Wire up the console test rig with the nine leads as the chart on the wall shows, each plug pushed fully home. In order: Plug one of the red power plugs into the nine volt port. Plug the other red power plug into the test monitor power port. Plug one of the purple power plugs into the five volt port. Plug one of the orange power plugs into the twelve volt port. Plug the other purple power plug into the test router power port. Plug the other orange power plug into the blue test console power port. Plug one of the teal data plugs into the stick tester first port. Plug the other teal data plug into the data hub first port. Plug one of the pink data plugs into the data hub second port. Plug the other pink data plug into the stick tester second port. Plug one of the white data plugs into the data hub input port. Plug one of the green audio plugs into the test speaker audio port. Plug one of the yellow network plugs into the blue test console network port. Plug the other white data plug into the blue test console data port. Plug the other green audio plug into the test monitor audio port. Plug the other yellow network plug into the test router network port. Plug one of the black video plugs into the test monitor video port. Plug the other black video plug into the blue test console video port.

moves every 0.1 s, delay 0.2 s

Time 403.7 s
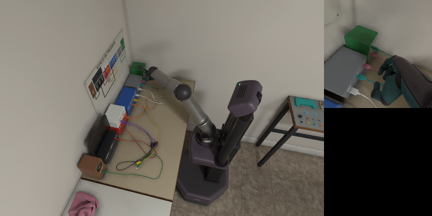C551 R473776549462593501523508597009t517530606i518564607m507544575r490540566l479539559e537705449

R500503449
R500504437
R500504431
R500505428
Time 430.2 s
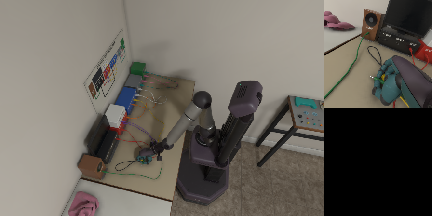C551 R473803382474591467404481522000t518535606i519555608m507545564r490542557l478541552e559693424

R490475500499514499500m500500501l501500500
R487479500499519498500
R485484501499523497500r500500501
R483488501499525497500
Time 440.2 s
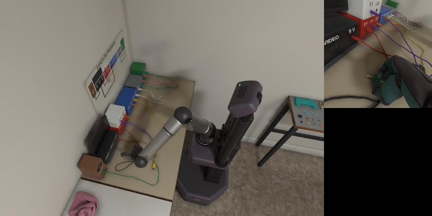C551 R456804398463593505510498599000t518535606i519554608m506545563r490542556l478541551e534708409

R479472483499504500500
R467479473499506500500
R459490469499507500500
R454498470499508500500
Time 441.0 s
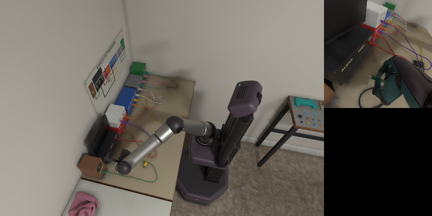C551 R438795385464593508521499598000t517536606i519554608m506545563r490543556l478542551e523719402

R494499502500500501500
R499499501
hold
hold
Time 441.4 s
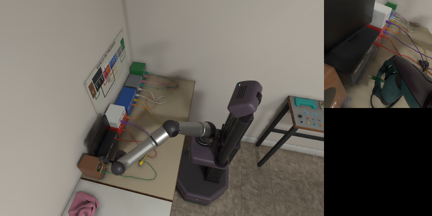C551 R432796385464593508522500598000t517536606i519554608m506545563r490543556l478542551e518726400

R496499502500501500500
R491498503499503499500
R486497505499504499500
R486498505499504498500
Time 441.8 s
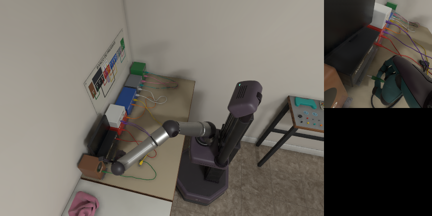C551 R431796385464593509523500597000t517536606i519554608m506545563r490543556l478542551e518726400

R488498504
R492498503
R495499502
R497498502
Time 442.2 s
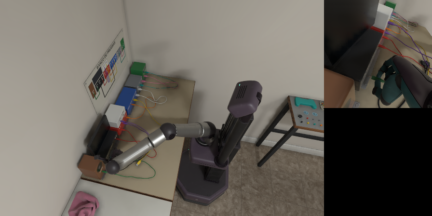C551 R427795387466594509526500596000t517536606i519554608m506545563r490543556l478542551e514732399

hold
hold
R500499501t502507496r500501500
hold
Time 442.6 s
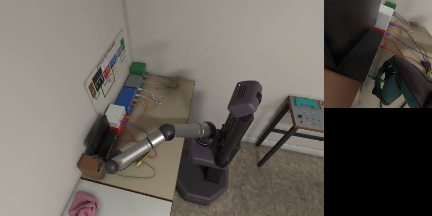C551 R426795387466594509527500596000t517536606i519555608m506545563r490543556l478542551e513734399

hold
Rt502515491i503486490m500500501r500500501l501499501
Rt504524483i506478482m500500502r500499501
R500499502500501500500t505529477i507474476m500500501
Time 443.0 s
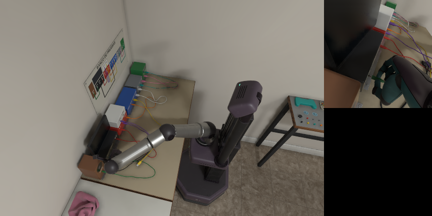C551 R425795387466594509527500596000t518536606i519554608m506545563r490543556l478542551e513734399

Rr500500499
R499499502t505529477i507472475m500500499l500501499
R498499503r500501499
R497499503500501501500
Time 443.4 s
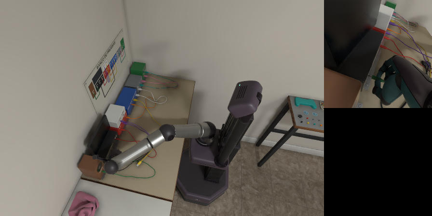C551 R425795387466594509527500596000t518537606i519555609m506545564r490542557l478541552e513734399

R496499504500502501500
R495498504
R495498505500502500500
R495498505500502500500
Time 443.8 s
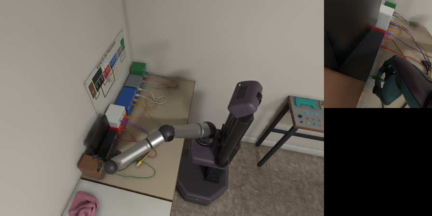C551 R424795387466594510528500596000t517537606i519555609m506545563r490543556l478542551e512735399

R494498506
R493498506500502501500
R492497506500502501500i508471473
R491498506500503501500
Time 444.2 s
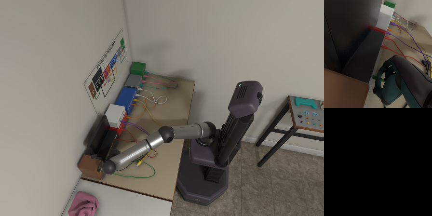C551 R423796387467594510529500596000t516538606i518555609m506545563r490543556l478542551e511738398

R493498506
hold
R494498506
hold
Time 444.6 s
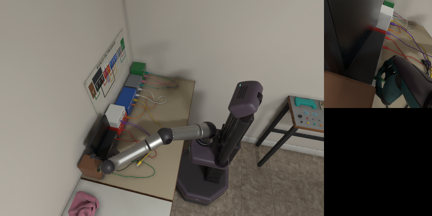C551 R422795387467594511531500595000t515538605i518556609m506545563r490543556l478542551e510741397

hold
hold
R498499503501498500500
R501499501500495500500t506522484i506476481
R502499501t502508496i502490495
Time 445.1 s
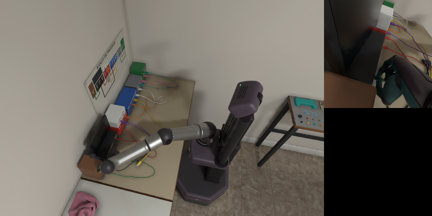C551 R422795387467594511531500595000t514538605i518556609m506545563r490543556l478542551e510742397

Rt500499500i500501500
R501500501500499500500t500497500i500503500
Rt500495499i499506500
Rt502492500i499509499m500499505r500498503l501498502
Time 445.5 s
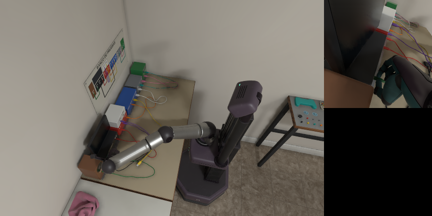C551 R422795388466594510527500596000t514537606i518556609m506545563r490543556l478542551e511739398

R502499500t502493501i499506499m500500506r500497504l500499503
Rt502498501i500502499m500500506r500500505l501498505
R503497500m500500506r500499503l500499504
R511490500500499500500m500499505r500500502l500500502
